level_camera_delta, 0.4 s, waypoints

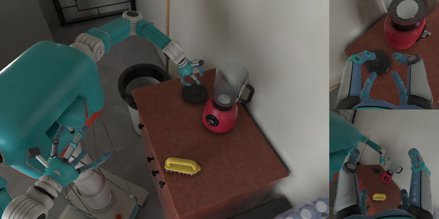R -219 607 346, 42 7 91, 87 25 -42, 126, tips 0 -73 123, 72 0 123, 0 72 123, -72 0 123. L 148 902 868, 53 85 2, 38 -22 -90, 55, tips 0 34 123, 34 0 123, 0 -35 123, -34 0 123. Camera 1113, 0 80 60, 100 0 0

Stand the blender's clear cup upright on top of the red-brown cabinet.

R500500500 L503354442485503500499t500500500i501500500m500500500r500500500
